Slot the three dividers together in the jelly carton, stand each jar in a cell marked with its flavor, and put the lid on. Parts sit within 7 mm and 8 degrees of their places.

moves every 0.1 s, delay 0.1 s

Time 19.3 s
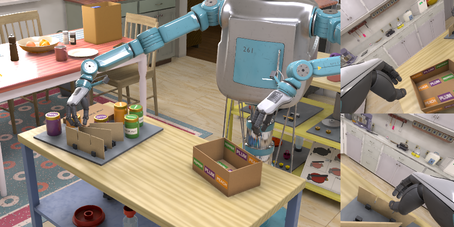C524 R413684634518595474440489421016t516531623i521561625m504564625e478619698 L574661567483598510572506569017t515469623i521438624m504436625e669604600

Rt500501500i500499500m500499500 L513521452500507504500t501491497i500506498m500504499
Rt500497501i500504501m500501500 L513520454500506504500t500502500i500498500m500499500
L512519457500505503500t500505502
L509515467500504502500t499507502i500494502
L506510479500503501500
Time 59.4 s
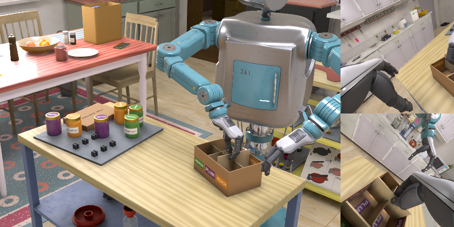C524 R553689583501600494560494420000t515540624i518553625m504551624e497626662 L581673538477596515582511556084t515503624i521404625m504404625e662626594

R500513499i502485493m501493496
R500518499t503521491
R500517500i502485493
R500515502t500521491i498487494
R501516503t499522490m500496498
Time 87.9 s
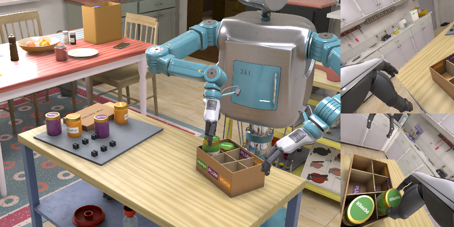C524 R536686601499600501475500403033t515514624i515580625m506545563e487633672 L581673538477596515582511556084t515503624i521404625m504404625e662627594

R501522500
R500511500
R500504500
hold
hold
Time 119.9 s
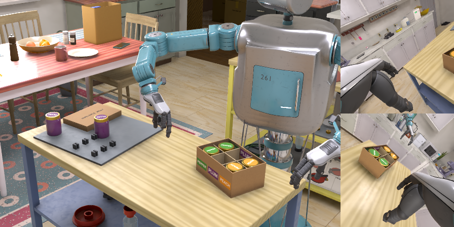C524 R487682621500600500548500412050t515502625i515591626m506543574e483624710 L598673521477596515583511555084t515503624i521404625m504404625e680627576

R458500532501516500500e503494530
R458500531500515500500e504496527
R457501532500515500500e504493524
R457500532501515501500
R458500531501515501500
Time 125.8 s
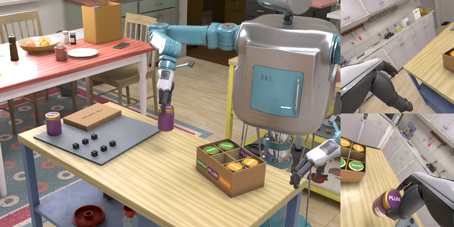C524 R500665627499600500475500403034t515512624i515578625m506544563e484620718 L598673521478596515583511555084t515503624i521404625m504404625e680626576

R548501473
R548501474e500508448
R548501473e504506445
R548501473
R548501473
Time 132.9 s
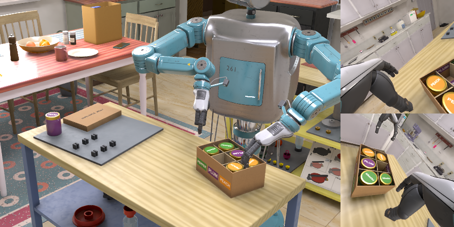C524 R527681623501600500474500403038t515510625i515583625m506543574e471636687 L567673549477596515583511555084t515503624i521404625m504404625e649626605

R469500511500506500500i500508500
R458501514500508500500
R451501516500509500500e476494537
R448501517500510500500e478492538
R448500517500510500500e481492539
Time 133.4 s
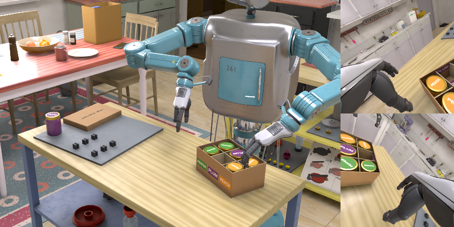C524 R505681631501600499460500408049t515503625i515590625m506543574e460634704 L567673550477596515583511555084t515503624i521404625m504404625e649627605

R448500517501510500500e485493538
R448501517501511500500e487492537
R448502517500511500500e490492536
R448501517500510501500e492492535
R448500517500510501500e495492532
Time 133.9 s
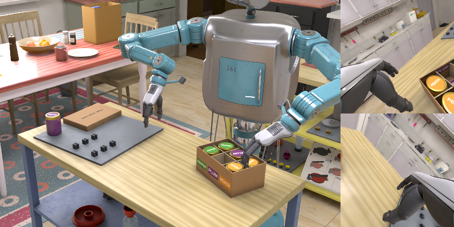C524 R477682640501600500443500418049t515503625i515590625m506543574e453629724 L567673550477596515583511555084t515503624i521404625m504404625e649627605

R448500517500510500500e497492529
R448501517500510500500
R448501517500511500500
R448501517500511501500
R449500517500510501500
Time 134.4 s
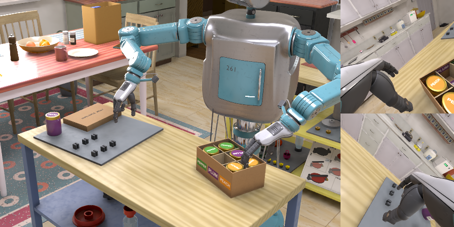C524 R448682649501600499428500430049t515503625i515590625m506543574e452626739 L567673550477596515583511555084t515503624i521404625m504404625e649626605

R449500517500510500500
R448501517501510500500
R448501517500510501500
R448500517500511501500
R448500517500511500500e500497501
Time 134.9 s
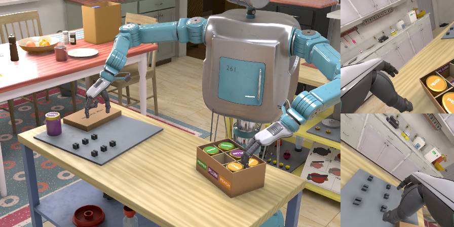C524 R420682658500600500416500445049t515502625i515590625m506543574e453625744 L567673550477596515583511555084t515503624i521404625m504404625e649626605

R449501517500510500500e499497496
R449501517500510501500
R449501517500510501500
R448500517500510501500
R450500516500510501500
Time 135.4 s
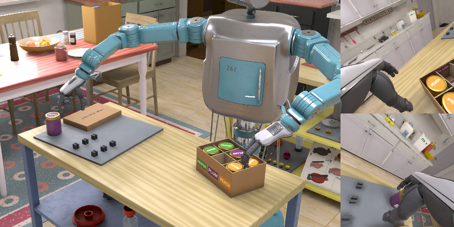C524 R392683667501600500408500462049t515503625i515590625m506543574e452625739 L567673550477596515583511555084t515503624i521404625m504404625e649626605

R454501515500510501500
R465500511500507501500
R477500507501504501500
R488500503500502501500
hold
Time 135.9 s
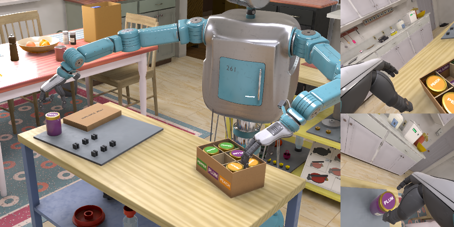C524 R375683672500600500404500473049t515502625i515590625m506543574e452627728 L567673550478596515583511555084t515503624i521404625m504404625e649626605

hold
hold
R500505500501501500500
R499510499
R499515498
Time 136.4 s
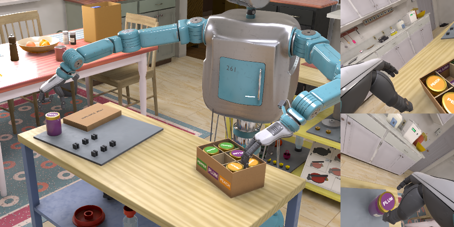C524 R375685672500600501404500474049t515502625i515590625m506543574e453627727 L567673550477596515583511555084t515503624i521404625m504404625e649626605

R500517499t500502500i500498500
R500515500t500504500i500496500
R500511500t500504500i500496500
R500506500t500504500i500495500
R500502499t500504500i500495500
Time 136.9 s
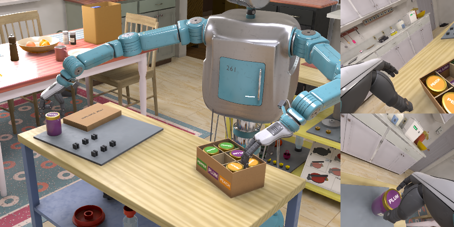C524 R375692672500600501404500474043t515506625i515586625m506543574e453630725 L567673550477596515583511555084t515503624i521404625m504404625e649626605

Rt500504500i500495500
R500500500t500504500i500495500
Rt500503500i500495500
Rt500504500i500495500
Rt500502500i500497500
Rt500512499i501488498m500500498
Rt501520497i502479496m500500497
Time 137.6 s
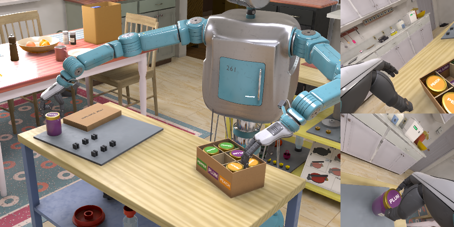C524 R375692672500600501404500473035t515512624i515579625m506543573e454631725 L567673550477596515583511555084t515503624i521404625m504404625e649626605

Rt501523496i502477495m500500497
R500499500t501525496i503475495m500500497
R500491500m500500497
R500481500m500500497
R502465499m500500497e496482510
R506452497500499500500
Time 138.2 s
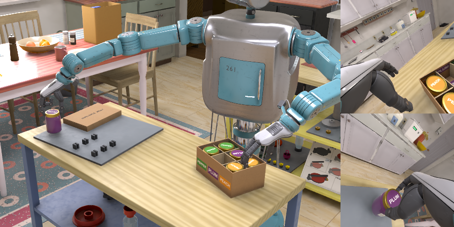C524 R375684672500600501404500474034t515512624i516578625m506544568e453627727 L567673550478596515583511555084t515503624i521404625m504404625e649627605

R514449493500497500500m500500497
R523454488500496500500
R533465482500494500500m500500497
R541475478500493499500
R547487476500492499500
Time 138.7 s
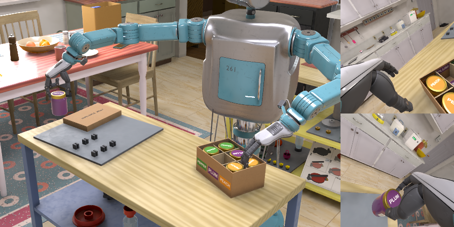C524 R389664665500600501406500465034t515512624i516578625m506544564e452620735 L567673550478596515583511555084t515503624i521404625m504404625e649627605

R549495475500491500500t502526496m500501499
R550500474500491499500e500499501
R549500474500491499500e500498497
R550500474500491499500e500500493
R550500474500491499500e500501490
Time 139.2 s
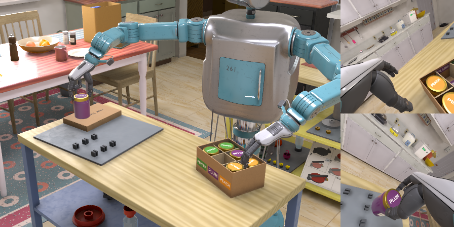C524 R416663651499600501413500450034t515512625i516578625m506544563e452620735 L567673550478596515583511555084t515503624i521404625m504404625e649626605

R550500474500491499500e500502486
R549500474500491500500e501503483
R549500474500491500500e501501480
R549500474500491499500
R549500474500491499500
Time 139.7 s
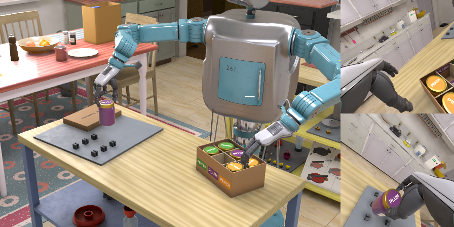C524 R443664637500600501423500436034t515512625i516578625m506544563e452621726 L567673550478596515583511555084t515503624i521404625m504404625e649627605

R549499474500491500500
R550500475500491500500
R550500475500492499500t503525495m500501499e508501469
R549500474500492499500e510500467
R549499474499491500500e512500467
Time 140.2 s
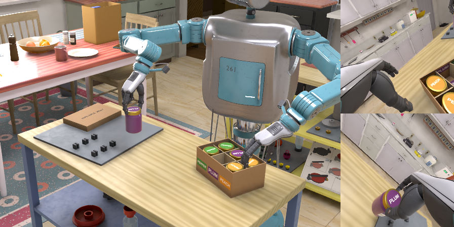C524 R470665623500600501434501425034t516512625i516578625m506545563e456622709 L567673550478596515583511555084t515503624i521404625m504404625e649627605

R549500475500491500500e515502466
R549500475500491499500e517503466
R549500475500491499500e520501465
R549500474500491500500e522500465
R550499474499491500500e525500466
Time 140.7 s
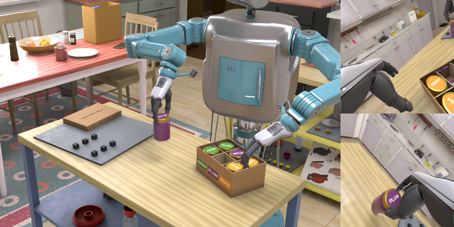C524 R496666610500600501448501415034t516513624i516578625m506545562e466623690 L567673550478596515583511555084t515503624i521404625m504404625e649626605

R550500475499491500500e527502468
R549499475499491500500e530499468
R549500475500491500500e532499470
R549499474500491500500e534499472
R549500475499491499500e537500473
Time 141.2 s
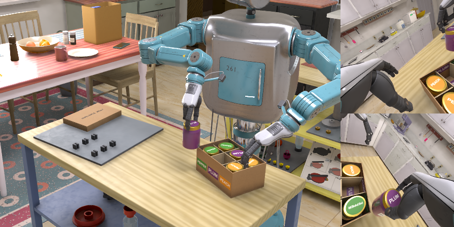C524 R523666596500600501463501407034t517513624i516578625m506545562e483623673 L567673549478596515583511555084t515503624i521404625m504404625e649626605

R548500476499492499500e537499477
R544500478499492500500e537498480
R533499483500494500500e530497485
R521499489500496500500e519494491
R510498495e509492496
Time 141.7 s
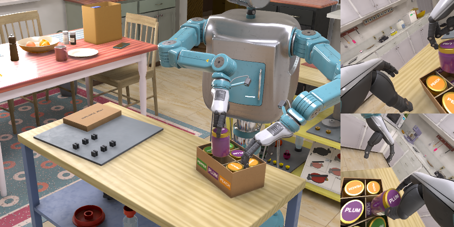C524 R543667586500600501474501403034t517513624i516578626m506545562e500622664 L567673549477596515583511555084t515503624i521404625m504404625e649627605

R504498498e502492499
Re500495500
hold
hold
hold
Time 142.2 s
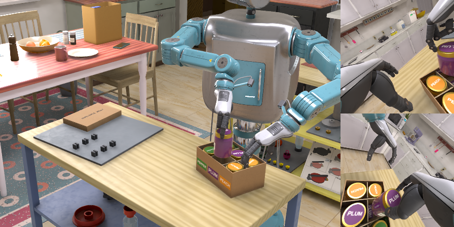C524 R544667585500600501475501403034t517513624i516578626m506545562e501620663 L567673550477596515583511555084t515503624i521404625m504404625e649626605

R500504502499500501500
R500510503498499502500
R500516502
R500519501
R500527500
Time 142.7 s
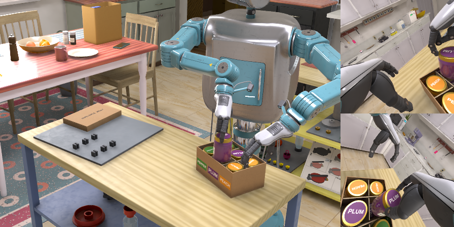C524 R544674586498600499475498403034t517513624i516578626m506545562e501624664 L567673550478596515583511555084t515503624i521404625m504404625e649626605

R501533500
R501535500t500525496e506518500
R501533500e506515500
R501523500e505513501
R500512500e503511501
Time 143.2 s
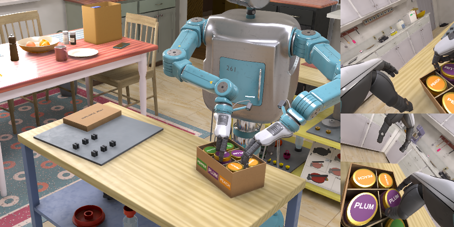C524 R545691585498600499475499403034t516512625i516578626m506545562e503633665 L567673549478596515583511555084t515503624i521404625m504404625e649626605

R500504500e502508501
Re501506501
hold
hold
hold
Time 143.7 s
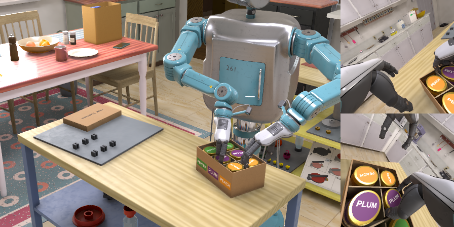C524 R545693585498600499475499403034t516512625i516578626m506545562e504636665 L567673550477596515583511555084t515503624i521404625m504404625e649626605

hold
hold
Lt500501500i499498500m500506499
Lt500504500i497495500m500527492
Lt500507499i495492499m501547471
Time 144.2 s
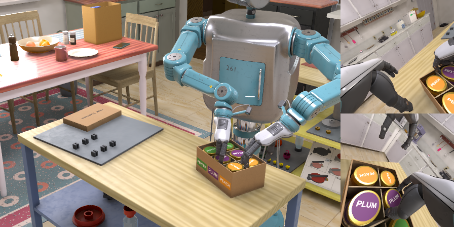C524 R545693585498600499475499403034t516512625i516578626m506545562e504636665 L567673550478596515583511555082t515504624i520402625m504413624e649626605

Lt500508499i495493499m502543455
hold
hold
Lm500502493
Lm500501495
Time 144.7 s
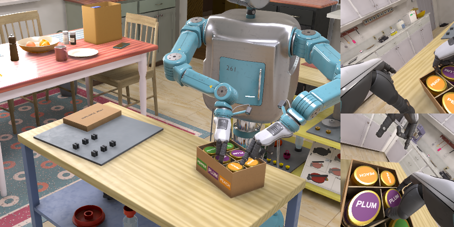C524 R545693585498600499475499403034t516512625i516578626m506545562e504636665 L567673550477596515583511555071t515512623i515396624m506456578e649626605

Lm500500496
hold
hold
R500500500t501515498i501485497
Rt500503500i500497500
Rt500499500i500501500
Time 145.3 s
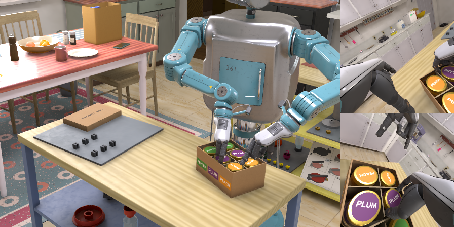C524 R545693585498600499476498403035t516512625i516579625m506545562e504636665 L567673550477596515583511555071t515512623i515396624m506456575e649626605

Rt500499500i500501500
Rt500498500i500502500
Rt500498500i500502500
Rt500498500i500502500
Ri500502500
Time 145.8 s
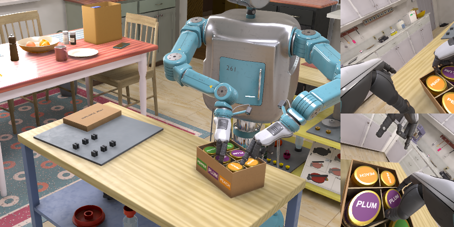C524 R545693585498600499476498403039t515509625i516581626m506545562e504636665 L567673550477596515583511555071t515512623i515396624m506456575e649626605

R500498500i500502500
R500493500i500503500
R499486500
R499478500
R500476501t500501500i500501500m500500501
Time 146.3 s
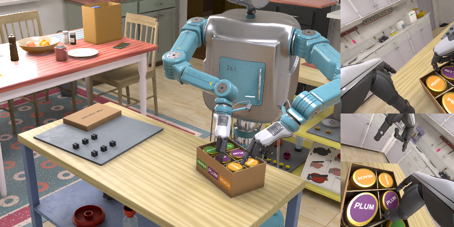C524 R544687585498600499476498403041t515508625i516583626m506545562e503633665 L567673550477596515583511555071t515512623i515396624m506456575e649626605

R501481500t500502500i500499500m500499505
R500489500m500498507
R500494500t500502500i499499500m500498507
Rm500500506
Rm500500505
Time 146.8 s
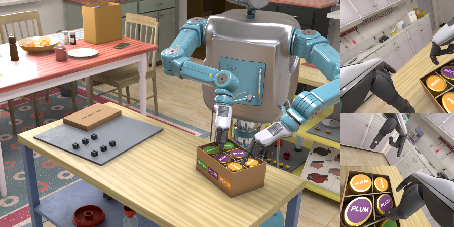C524 R545681585498600499476498403038t516510625i515582626m506543571e502631665 L567673550477596515583511555071t515512623i515396624m506456575e649626605

hold
hold
hold
B500499499
B500493491
B500482478
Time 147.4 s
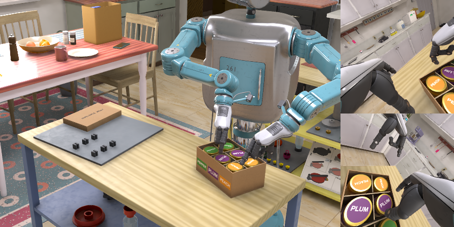C524 R543681586498600499475499403037t515511625i515582626m506543574e500631666 L565673550477596515583511555071t515512623i515396624m506456575e647626605

B500469463
B499457451
B499449441
R500499501500500500500 B498444434
B498441430
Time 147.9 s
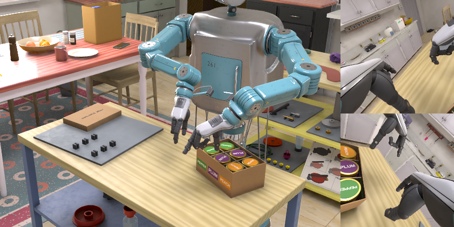C524 R496681611498600499456499410037t515511625i515582626m506543574e471631697 L511673571481596520592511537071t515512623i515396624m506456575e602626609

B498441430
B498443433
B498449440
B498457449
B499467460
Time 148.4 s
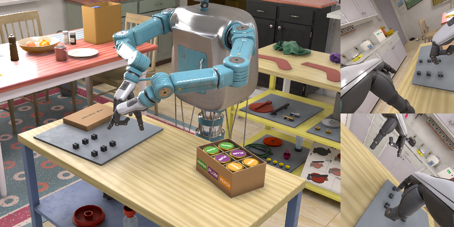C524 R447681653498600500435499424037t515511625i515582626m506543574e444631743 L451673611487596523599510513071t515512623i515396624m506456575e549626625

B500478474
B500490488
hold
hold
hold
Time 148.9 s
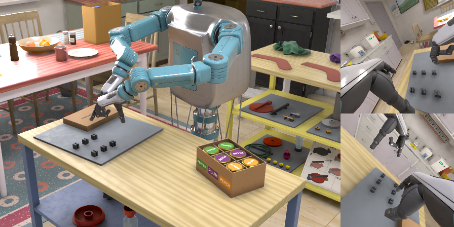C524 R439681662498600500432499427037t515511625i515582626m506543574e440631752 L442673620487596524599511509071t515512623i515396624m506456575e540626630

hold
hold
hold
hold
hold
hold
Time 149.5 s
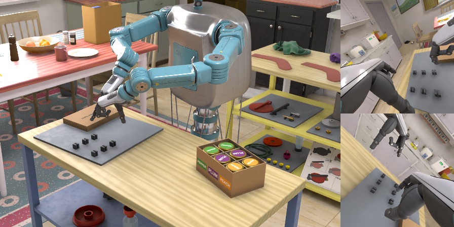C524 R439681663498600500432499427037t515511625i515582626m506543574e440630752 L441673620487596524599511509071t515512623i515396624m506456575e540626630

R498502507500502500500 L497503506499500500500t501492501i500505501
R495504516500504500500t500504500i500496500 L492506514498499499500t501486501i500511501
R490507528500506500500t500501500i500499500 L486510526497499498500t500485501i500512500
R486509538500509500500t500504500i500496500 L481513535496499498500t500487500
R484511544500511499500t500499500i500502500 L479517541496498498500t500489500i500508499
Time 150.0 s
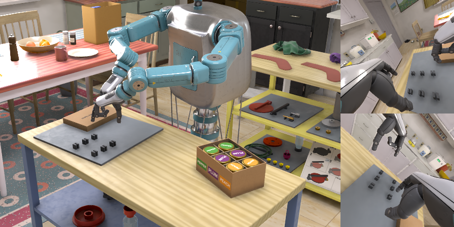C524 R436683671497600500427498432034t515512625i515580626m506543574e434633761 L437677628489597521599509509050t515498624i515409626m506456575e536627631

R483511546500511499500e482505536 L477518543496498497500t500493500i500505500e476498510
R483511547500511499500e483504537 L477518544495498497500t500495500i500506500e472497513
R483511547500512500500e486505537 L477518544495498498500e470500516
R483512548501512500500e489506537 L477519544495498498500t500494500i500507500m500500498
R483511547501511499500e491505538 L477518543495498497500t500501500i500502500m500500499
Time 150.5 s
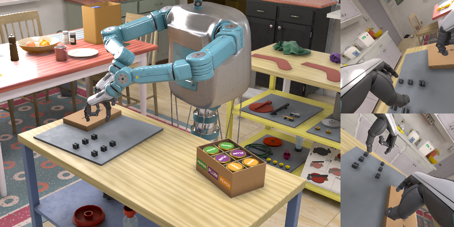C524 R427689697498600500414498449036t515512625i515582626m506543574e425636782 L425687651493599512599505512037t515488624i515417625m506456575e521627639

R483512547500511499500e494505539 L477518543495498497500t500496500i500505500
R483511547500512500500e496504539 L477518543495498497500t500502500i500498500m500500501
R484511547501512500500e497502539 L478518541496498498500
R483511547501511499500 L480516538496498498500
R484511545500511499500 L485512528497498498500
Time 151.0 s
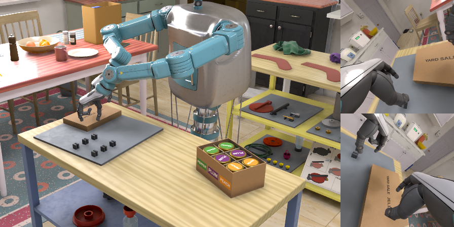C524 R417695722499600500405499469036t515512625i515582626m506543574e423638803 L412696673498600503599501516035t515487624i515419625m506456574e503631656

R486510541500510500500 L491508518498499499500
R489508531501508500500 L496504508
R493505519501505500500 L498501502499500500500
R497502509
R499500503
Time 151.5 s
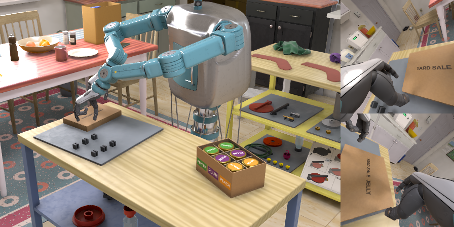C524 R411699739500600500402500483036t515512625i515582626m506543574e425639815 L409699680500600500599500517036t515488624i515418625m506456574e500632661

R499500500500500500500
L500500500
R500500500
hold
hold
hold
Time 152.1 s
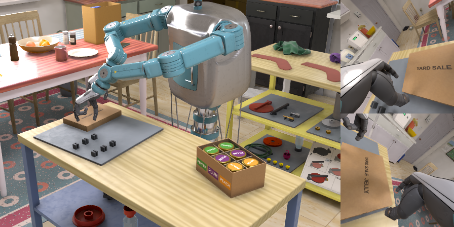C524 R411699739500600500402500483036t515512625i515582626m506543574e425639815 L409699680500600500599500517036t515488624i515418625m506456574e500632661

R500506500 L501506500
R500512501e501502499 L501512501
R500517501e501504499 L500516501500499501500
R500517500t500503500i500498500 L500517500t500497500i500503500
R501516500t500505500i500496500 L500516500500500500500t500495500i500505500
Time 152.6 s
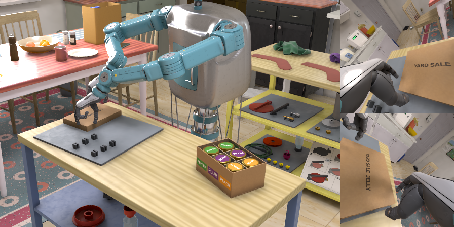C524 R411705740500600500401500483036t515512625i515582626m506543574e425641815 L409705680499600500598501518035t515488624i515419625m506456574e500636663

R501513500i500495500 L500513500t500495500
R500508500t499504500i500495500 L500507500t500496500i500505500
Rt499504500i500494500 Lt500496500i500505500
Rt500504500i500494500 L500501500t500496500i500505500
R500500500t500504500i500494500 Lt500496500i500505500
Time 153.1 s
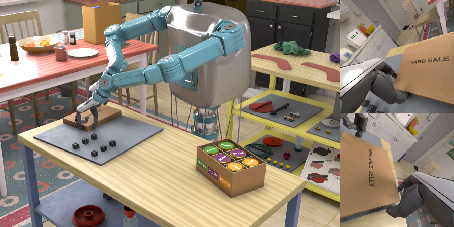C524 R411709739500600500401500483025t515519625i515574626m506543574e426643814 L409709680500600500598500518025t515481624i515427625m506456574e499638664

Rt500504500i500493500 Lt500496500i500504500
Rt500505500i500493500 Lt500501500i500502500
Rt500502499i500497499 Lt500497499i500503499m500500499
Rt501505499i501495499m500500498 Lt500496499i500504499m500500497
R500499500m500500497 L500499500t500494499i500504499
R500494500t501507499i501494499m500500497 L500494500m500500497
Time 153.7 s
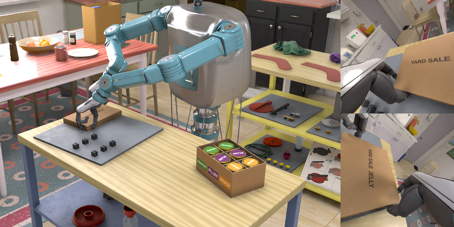C524 R411709740500600500401500483020t515521624i515569626m506544573e426643814 L409709680500600500598500518022t515479624i515429625m506456572e499638664

R500488500m500500497 L500487500m500500497
R500478500t500507499i500494499m500500497 L500477500i501504500m500500497
R500469500m500500497 L500469500m500500497e501480490
R500464499i500493499m500500497 L500464500i501505500
R500463500t501507499i501493498e495482502 L501463500t501495500i500506499m500500498
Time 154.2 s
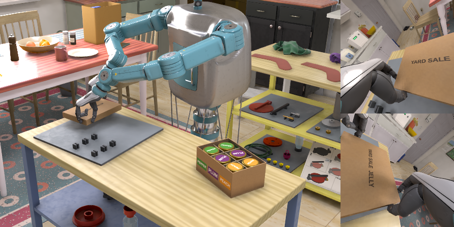C524 R411698740500600500402500483019t515522624i515568626m507544568e424638816 L409698680499600500598501517021t515478624i515429625m506456568e500630660

R500464500t501508499i501493498m500501498e495481501 L500464501i500506499
R500466500t501509498i501492498m500501498 L500466500t501494499
R500475500t501510498i501491498m500501498 L500474500t501493499i501507499m500500499
R500484500t502511498i502490498m500500498 L500484501
R500492499m500500498 L500493501t501493499m500499499
